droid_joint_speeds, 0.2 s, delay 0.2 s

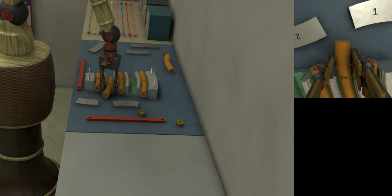R joints 8 12 37 107 0 23 -90, 479 -61 38, 0 0 -100, -99 13 0, 40. Torso joints 277. Base. Camera 641 -1599 935, 1 86 -51, 99 4 10

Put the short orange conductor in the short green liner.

[0.28, 0.04, -0.02, -0.06, 0.06, 0.04, -0.23, 0.70, 0.000, 0.000, 0.000, 0.00]
